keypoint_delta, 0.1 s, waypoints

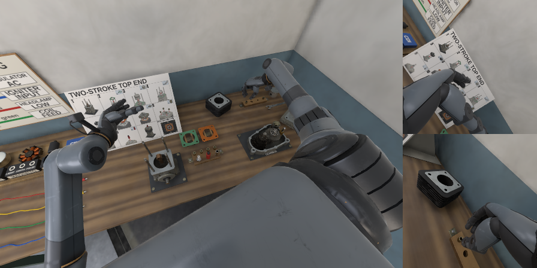R 269 603 661, 1 100 -1, -75 1 66, 19, tips 17 29 124, 25 65 125, 6 65 124, -13 40 67. L -240 383 367, 63 10 77, 74 -40 -55, 96, tips 17 13 122, 29 -106 123, 6 -107 125, -18 -107 121. Base. Camera 678, 0 83 55, 100 0 0

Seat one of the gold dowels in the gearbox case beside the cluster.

R501509499504501499497500505t500500500i500501500m500500500r500500500 B500500500
